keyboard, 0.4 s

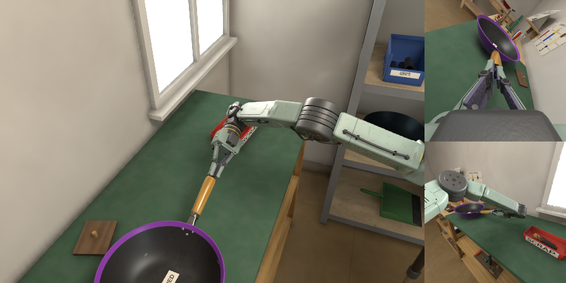R -25 717 755, -38 29 -88, -76 -64 12, 3. Base. Camera 845, -3 62 79, 100 4 0

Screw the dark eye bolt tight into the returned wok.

> k10 e8 l23 z32
